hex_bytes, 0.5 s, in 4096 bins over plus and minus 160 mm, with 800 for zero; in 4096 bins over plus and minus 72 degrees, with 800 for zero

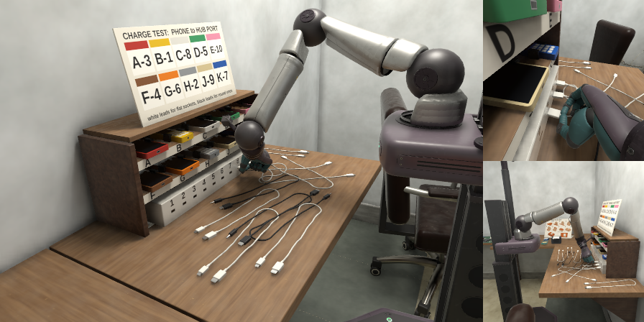R -6 456 1058, -37 87 33, 66 0 75, 0, tips 18 37 105, 20 48 106, 7 44 69, -9 40 61, -20 40 55. Base. Camera 479, -2 37 93, 100 5 0

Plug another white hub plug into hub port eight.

7F880B80F800800800FFF8008008008008008008028027C37F57FE7CE7FA8047E1800800800
